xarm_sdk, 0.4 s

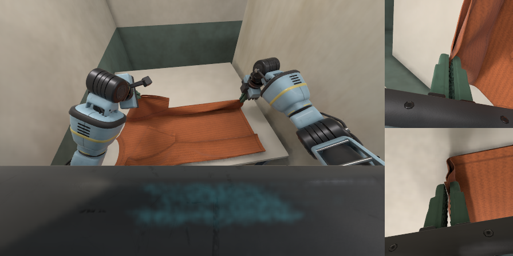R 626 -268 233, 23 9 -97, -96 -15 -24, 6. L 524 231 346, 68 5 -73, -72 -13 -68, 3. Base. Head 0 54. Camera 93 0 714, 58 0 -81, 0 -100 0
right.set_servo_cartesian([625.6, -267.5, 233.5, -166.1, 2.8, -80.5])
right.set_gripper_position(46)
left.set_servo_cartesian([523.8, 231.2, 345.8, -137.3, -3.0, -82.4])
left.set_gripper_position(25)
base.move(0.0, 0.0, 0.0)
head.move(0.0, 54.4)

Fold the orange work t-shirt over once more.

right.set_servo_cartesian([611.4, -270.6, 232.5, -166.2, 2.9, -80.5])
right.set_gripper_position(55)
left.set_servo_cartesian([487.0, 224.6, 344.1, -134.1, -2.7, -82.1])
left.set_gripper_position(6)
head.move(0.1, 54.4)
